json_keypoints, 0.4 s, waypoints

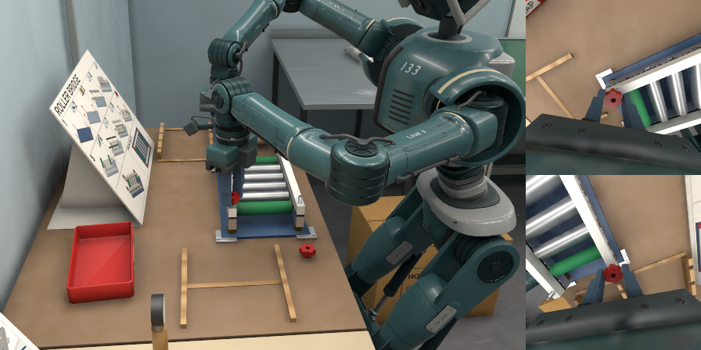R 483 -146 92, 1 0 -100, 98 -19 0, 31. L 485 143 93, 0 0 -100, -62 -79 0, 30. Base. Camera 557 1135 647, -12 -88 -45, -99 12 3
{"right": {"points": [482.2, -146.3, 212.3, 458.0, -141.2, 92.2, 507.7, -151.0, 92.4]}, "left": {"points": [484.4, 144.0, 212.6, 469.1, 123.7, 92.7, 500.1, 163.1, 92.6]}, "base": [0.0, 0.0, 0.000]}

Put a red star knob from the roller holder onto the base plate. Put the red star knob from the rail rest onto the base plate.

{"right": {"points": [482.2, -147.3, 211.2, 459.7, -143.5, 91.1, 505.9, -150.5, 91.3]}, "left": {"points": [484.5, 144.1, 211.0, 470.8, 124.5, 91.1, 498.3, 162.7, 91.0]}, "base": [0.0, -0.1, 0.000]}
